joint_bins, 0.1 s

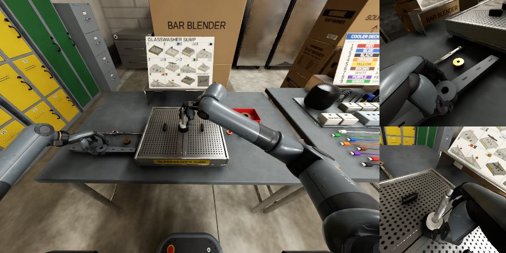R joints 50 38 -47 106 52 -67 48, 598 23 130, -12 28 -95, 91 41 0, 30, tips 16 15 124, 26 78 125, 6 44 75, -13 40 67. L joints -6 63 10 99 93 -65 -12, 499 439 38, -10 -36 -93, -96 28 -1, 39, tips 16 -18 124, 26 -75 125, 6 -73 124, -13 -41 60. Torso joints 597. Base. Head 0 45. Camera 132 1 554, 71 0 -71, 0 -100 0

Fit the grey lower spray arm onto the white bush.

129 134 134 126 137 127 120 79 128 128 128 128 128 128 128 128 128 128 128 128 128 131 134 133 130 123 134 65 128 128 128 128 128 128 128 128 128 128 127 127 128 128 128 128 128 128
